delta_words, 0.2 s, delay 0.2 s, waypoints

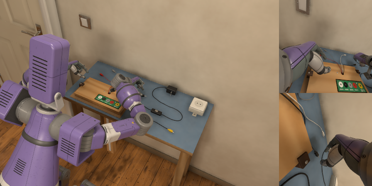R 52 1152 1130, 65 75 -12, 18 0 98, 20, tips 15 23 125, 15 71 125, 6 44 74, -10 40 66. L -289 1053 1167, 75 64 -17, -21 0 -98, 19, tips 15 -23 124, 15 -70 126, 6 -44 74, -10 -41 66. Base. Camera 1202, 2 72 70, 100 -3 0

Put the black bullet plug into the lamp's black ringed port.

R down 12 away 4 ccw 1 tipright 1 close 1t500500499i499500500m500500500r500500500 L right 3 down 3 near 1 close 1t500500501i500500500m500500500r500500500 B500500500
